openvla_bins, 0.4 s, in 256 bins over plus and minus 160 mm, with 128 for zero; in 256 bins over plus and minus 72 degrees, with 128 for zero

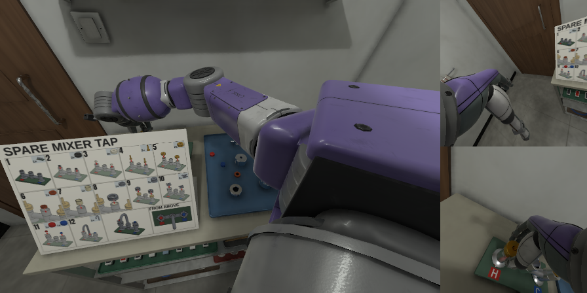R -324 -38 623, 0 74 67, 4 -67 74, 37, tips 14 21 125, 25 73 125, 6 73 126, -10 40 63. L -424 237 -14, 0 74 68, 86 34 -37, 96, tips 15 12 123, 21 -106 124, 4 -106 125, -13 -107 122. Base. Head -60 43. Camera 485, 0 -74 -68

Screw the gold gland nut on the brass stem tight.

128 128 128 128 79 83 121 128 124 128 128 131 128 128 130 128 128 128 130 128 128 128 128 128 128 255 128 128 128 128 128 128 128 128 128 128 128 128 128 128 128 128 128
